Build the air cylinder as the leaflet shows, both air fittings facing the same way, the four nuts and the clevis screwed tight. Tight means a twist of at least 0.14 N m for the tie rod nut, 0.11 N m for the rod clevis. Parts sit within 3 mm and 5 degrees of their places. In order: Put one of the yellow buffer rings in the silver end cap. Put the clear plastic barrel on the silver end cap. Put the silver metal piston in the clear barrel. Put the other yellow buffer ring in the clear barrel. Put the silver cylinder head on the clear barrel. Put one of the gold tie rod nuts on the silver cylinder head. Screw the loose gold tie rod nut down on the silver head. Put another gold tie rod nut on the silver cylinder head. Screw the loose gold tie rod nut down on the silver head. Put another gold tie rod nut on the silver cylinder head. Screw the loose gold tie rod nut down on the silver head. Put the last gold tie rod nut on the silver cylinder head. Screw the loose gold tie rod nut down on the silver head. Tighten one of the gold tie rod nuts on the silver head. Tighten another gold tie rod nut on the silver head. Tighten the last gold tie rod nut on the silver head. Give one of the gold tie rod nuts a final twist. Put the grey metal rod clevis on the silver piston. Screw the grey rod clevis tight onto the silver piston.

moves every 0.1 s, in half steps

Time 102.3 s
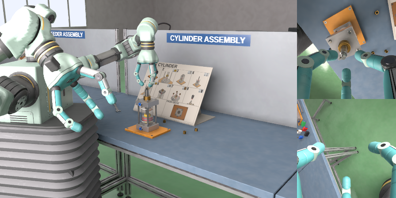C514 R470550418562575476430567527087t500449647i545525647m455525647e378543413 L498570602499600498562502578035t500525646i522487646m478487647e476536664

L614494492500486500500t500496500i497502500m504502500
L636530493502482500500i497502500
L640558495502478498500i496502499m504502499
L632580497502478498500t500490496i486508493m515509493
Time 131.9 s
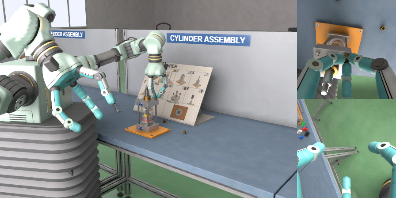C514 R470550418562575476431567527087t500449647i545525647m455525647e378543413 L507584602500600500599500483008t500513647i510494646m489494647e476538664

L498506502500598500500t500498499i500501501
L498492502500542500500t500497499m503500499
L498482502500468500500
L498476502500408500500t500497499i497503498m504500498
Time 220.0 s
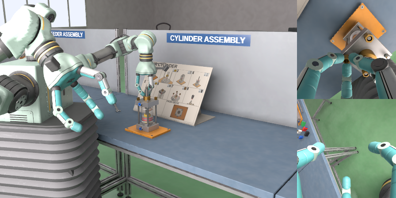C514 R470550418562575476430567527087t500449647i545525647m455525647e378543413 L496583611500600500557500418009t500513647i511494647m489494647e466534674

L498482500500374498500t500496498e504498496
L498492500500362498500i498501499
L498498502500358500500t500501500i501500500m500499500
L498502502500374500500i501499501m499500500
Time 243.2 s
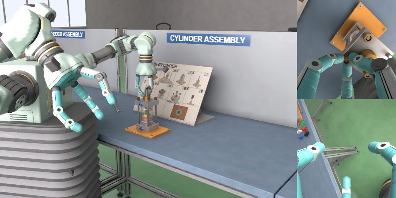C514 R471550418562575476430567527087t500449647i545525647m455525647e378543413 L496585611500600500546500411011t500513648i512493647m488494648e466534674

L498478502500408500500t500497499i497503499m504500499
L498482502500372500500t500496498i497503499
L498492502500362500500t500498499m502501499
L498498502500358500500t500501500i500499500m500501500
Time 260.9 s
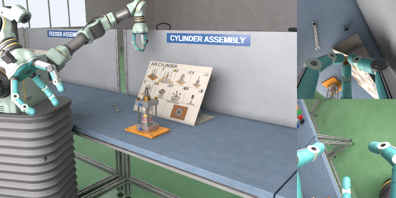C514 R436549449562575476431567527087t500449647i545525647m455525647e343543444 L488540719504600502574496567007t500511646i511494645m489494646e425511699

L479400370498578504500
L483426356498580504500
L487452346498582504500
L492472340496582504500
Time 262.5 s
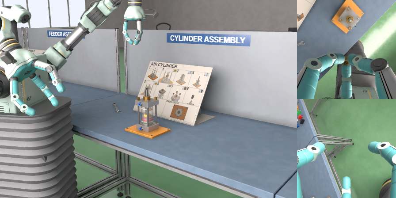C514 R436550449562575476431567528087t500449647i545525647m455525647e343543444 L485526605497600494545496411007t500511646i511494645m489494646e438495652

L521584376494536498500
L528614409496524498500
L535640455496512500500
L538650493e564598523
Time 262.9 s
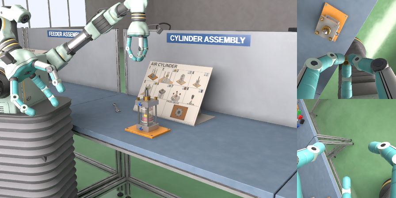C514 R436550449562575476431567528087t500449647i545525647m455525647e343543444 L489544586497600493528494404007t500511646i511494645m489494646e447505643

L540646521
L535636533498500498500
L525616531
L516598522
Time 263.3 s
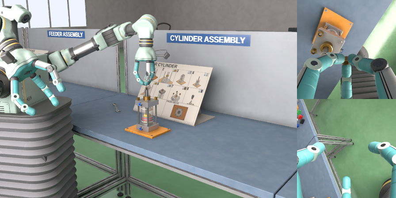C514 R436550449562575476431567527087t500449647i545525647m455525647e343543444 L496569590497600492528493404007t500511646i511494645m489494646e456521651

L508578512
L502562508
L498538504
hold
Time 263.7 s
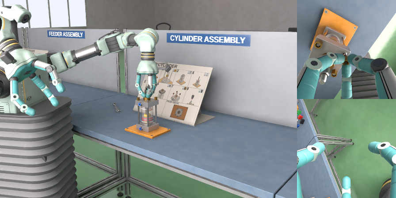C514 R436550449562575476431567528087t500449647i545525647m455525647e343543444 L497582592497600492528493404007t500511646i511494645m489494646e458528654

hold
hold
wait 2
L500500506
hold
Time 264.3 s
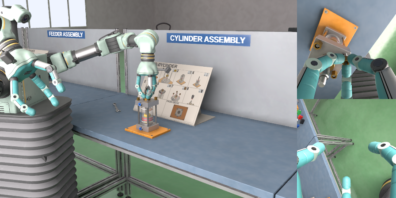C514 R436550449562575476431567528087t500449647i545525647m455525647e343543444 L497582592497600492528493404007t500511646i511494645m489494646e458529654

hold
L498498504
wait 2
L498502502
L498508502i487508492m514509491
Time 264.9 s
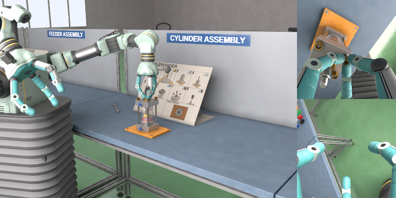C514 R436550449562575476431567527087t500449647i545525647m455525647e343543444 L497582592497600492528493404007t500511646i511494645m489494646e458529655

L498512502
L498512502
L498508502
L498508502
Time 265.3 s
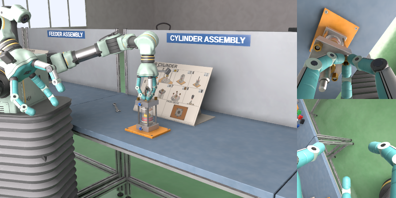C514 R435549449562575476431567527087t500449647i545525647m455525647e343543444 L497584592498600491528492404007t500510646i511494645m489494646e458530655

hold
hold
hold
L498506504
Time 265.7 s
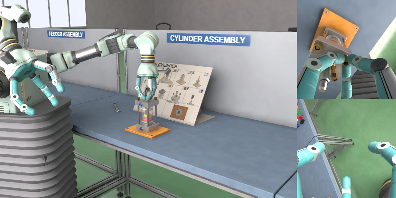C514 R436550449562575476431567528087t500449647i545525647m455525647e343543444 L497584592498600491528492404007t500510646i511494645m489494646e458530655

hold
L496506502
hold
L498506500
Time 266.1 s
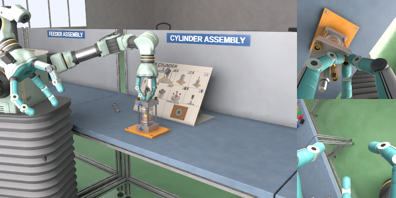C514 R436550449562575476431567528087t500449647i545525647m455525647e343543444 L497584592498600491528492404007t500510646i511494645m489494646e458530655

hold
hold
hold
hold
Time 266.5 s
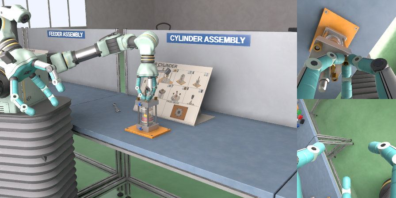C514 R436550449562575476431567527087t500449647i545525647m455525647e343543444 L497584592498600491528492404007t500510646i511494645m489494646e458530655

L500506502
hold
hold
hold
L500506504
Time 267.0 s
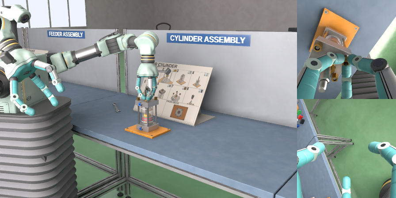C514 R436550449562575476431567528087t500449647i545525647m455525647e343543444 L497584592497600491528492404007t500510646i511494645m489494646e458530655

hold
L498506504
hold
hold
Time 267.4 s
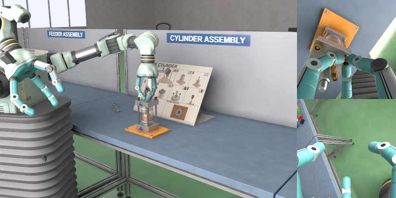C514 R436550449562575476431567528087t500449647i545525647m455525647e343543444 L497584592497600491528492404007t500510646i511494645m489494646e458530655

L498506504
L496506504
hold
L496506502
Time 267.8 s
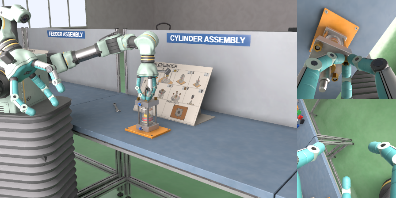C514 R436550449562575476431567528087t500449647i545525647m455525647e343543444 L497584592498600491528492404007t500510646i511494645m489494646e458530655

L496506500
L496506500502500502500
L498506498
hold
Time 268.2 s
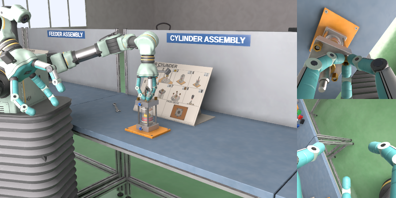C514 R436550449562575476431567527087t500449647i545525647m455525647e343543444 L497584592497600492528493404007t500510646i511494645m489494645e458530655

hold
hold
L500506502
hold
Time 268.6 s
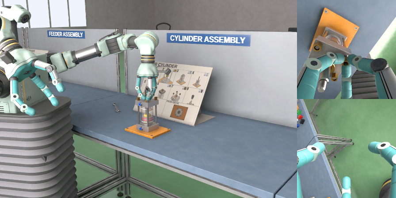C514 R436550449562575476431567527087t500449647i545525647m455525647e343543444 L497584592497600492528493404007t500510646i511494645m489494646e458530654

L502506504
hold
hold
L500506506
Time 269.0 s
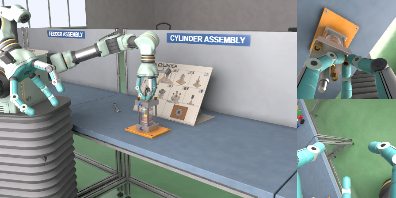C514 R435550449562575476431567528087t500449647i545525647m455525647e343543444 L497584592497600492528493404007t500510646i511494645m489494646e459530654

L498506506
L498506506
hold
hold
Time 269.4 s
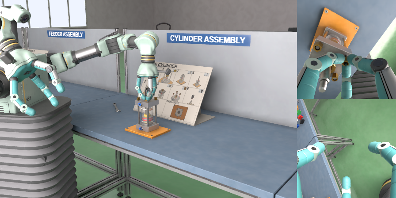C514 R436550449562575476431567528087t500449647i545525647m455525647e343543444 L497584592497600492528493404007t500510646i511494645m489494646e458530655

L498496506
L498490506
L498488504i486507492
L498490502
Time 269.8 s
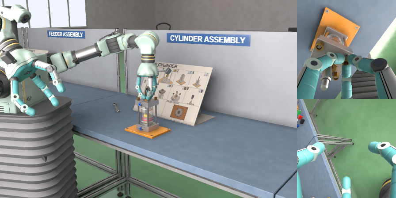C514 R436550449562575476431567527087t500449647i545525647m455525647e343543444 L498583593497600492528493404007t500511646i511494645m489494646e458529655

hold
hold
hold
L498498498504500500500
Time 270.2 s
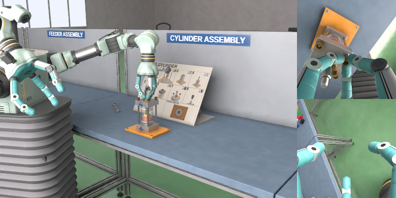C514 R436550449562575476431567527087t500449647i545525647m455525647e343543444 L497583592497600492528494404007t500511646i511494645m489494646e458529655

L498498494508500498500
L498498494
hold
L498502502
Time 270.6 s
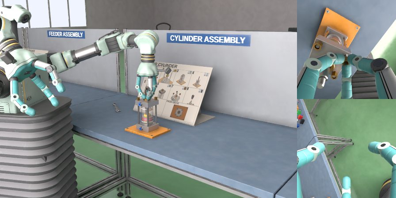C514 R436550449562575476431567528087t500449647i545525647m455525647e343543444 L497583591497600496528497404007t500511646i511494645m489494646e458528652

L498508504
L498512504
L498512502
hold
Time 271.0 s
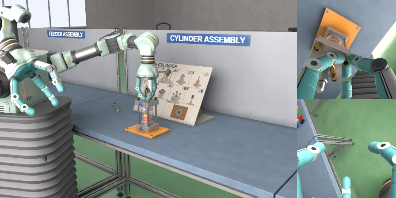C514 R436550449562575476431567527087t500449647i545525647m455525647e343543444 L497585591497600496528497404007t500511646i511494645m489494646e459529652

hold
hold
L498500502500526500500
L496500502500552500500
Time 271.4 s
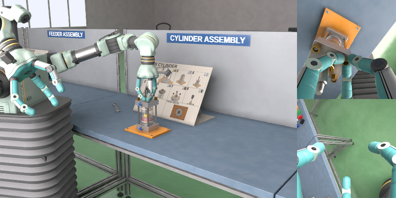C514 R436550449562575476431567527087t500449647i545525647m455525647e343543444 L498585591497600496527497404007t500511646i511494645m489494646e459529652

L496500502500572500500
L496500502500576500500
L496500502500578500500
L496500502500574500500
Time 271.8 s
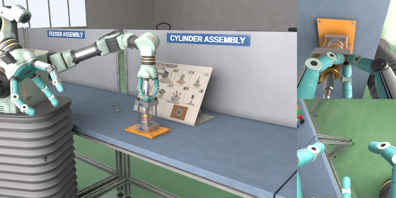C514 R436550449562575476431567528087t500449647i545525647m455525647e343543444 L497585591496600498486497401007t500511646i511493645m489494645e458528650

L496500502500552500500
hold
hold
hold
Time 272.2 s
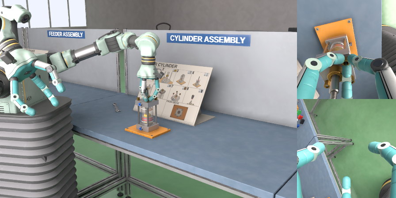C514 R436550449562575476431567528087t500449647i545525647m455525647e343543444 L497585591496600499459497409007t500511646i511493645m489494645e458527650

hold
Lt500494497i493504496m507504496
Lt500501500i499500500m501500500
Lt500502500i501499500m499499500
Lt500503500i502499500m498499500
Li502499500m498499500
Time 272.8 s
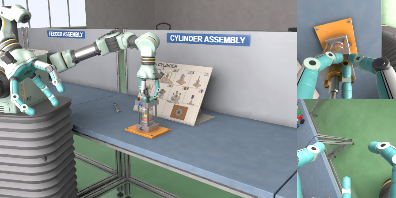C514 R436550449562575476431567528087t500449647i545525647m455525647e343543444 L497585591495600499459497409012t500513646i513492646m488493646e458527650

Lt500502500m498499500
L498496502m499500500
hold
L498488504500504496500
L498474504502512492500t500502500
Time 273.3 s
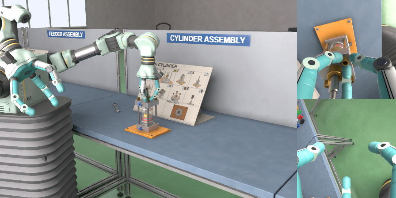C514 R436550449562575476431567528087t500449647i545525647m455525647e343543444 L497585591496600499457498410015t500515646i514492646m486493646e458527650

L498470504502516490500m499499500
hold
Li501500501m499499501
Lt500501501
hold
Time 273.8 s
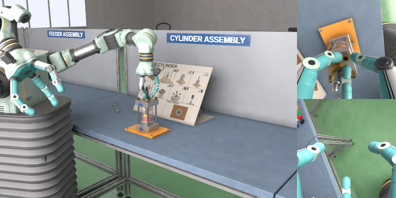C514 R436550449562575476431567528087t500449647i545525647m455525647e343543444 L497581592500600500452500412018t500517647i515491647m485492647e457524650

L498498504t500501500
L498496504500480500500t500494500i495503500m505502500
L498496502500446500500
L498498502498408500500m505503500
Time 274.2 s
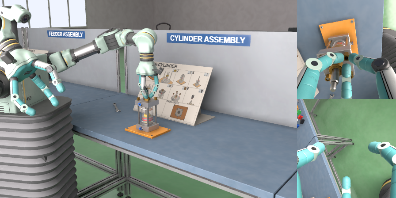C514 R436550449562575476431567527087t500449647i545525647m455525647e343543444 L497581592500600500469500405010t500512647i511493647m489493647e457524650

L498498502498380500500t500495497i493504496m507505496
L498498504500392500500t500499500i499501500m501501500
L498498504500432500500
hold
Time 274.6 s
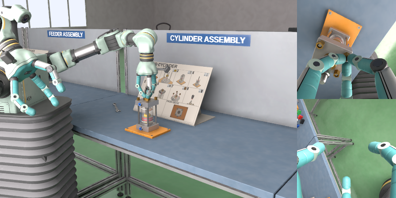C514 R436550449562575476431567527087t500449647i545525647m455525647e343543444 L497581592500600500525500403005t500511647i509495646m491495646e457525650

hold
hold
hold
L498498502500452500500e504512496
L498500502500418500500
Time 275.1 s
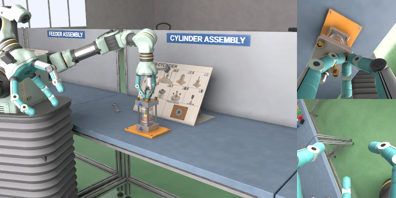C514 R436550449562575476431567528087t500449647i545525647m455525647e343543444 L497581592500600500532500405006t500511647i510495647m490495647e458526651

L498510502500464500500
L498520502500550500500
L498518502500614498500
L498512502500636500500
